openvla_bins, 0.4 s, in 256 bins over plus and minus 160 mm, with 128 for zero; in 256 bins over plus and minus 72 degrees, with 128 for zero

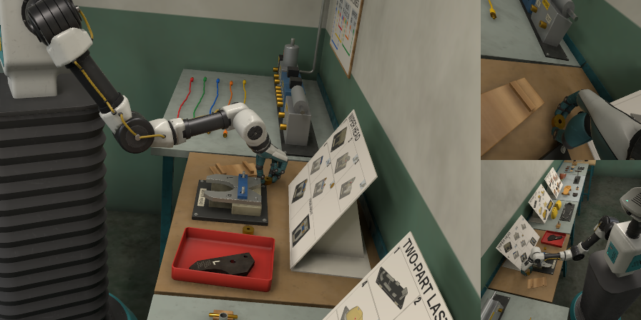R 81 56 1661, -9 90 43, 78 -21 59, 21, tips 15 29 124, 24 65 125, 7 66 125, -10 40 61, -21 39 55. Base. Camera 764, 9 -90 -42

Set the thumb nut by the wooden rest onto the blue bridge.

129 120 124 128 128 128 18 128 128 128 128 128 128 128 128 128 128 128 125 127 128 127 128 128 128
